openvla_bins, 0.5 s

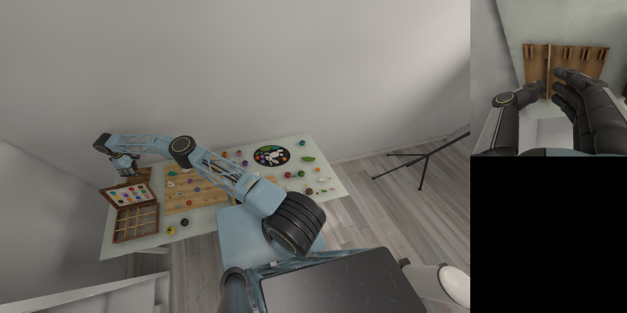R -663 94 1032, 0 59 81, 11 81 -58, 12, tips 0 -18 176, 30 17 178, 0 17 178, -30 17 179. Base. Head -12 57. Camera 988, 0 -54 -84

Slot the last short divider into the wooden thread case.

128 140 148 128 128 128 21 128 128 128 128 128 128 128 128 128 128 128 128 128 128 128 128 128
